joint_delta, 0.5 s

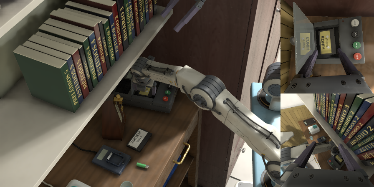R joints 14 -10 84 37 72 131, 672 -139 506, 63 44 -64, 57 -82 0, 80. L joints -32 60 48 20 58 105, 800 -219 73, 8 -38 -92, -98 12 -13, 67. Torso joints 718. Camera 545 859 1257, 17 -66 -74, -98 -17 -8

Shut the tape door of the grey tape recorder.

L434291817321149584452
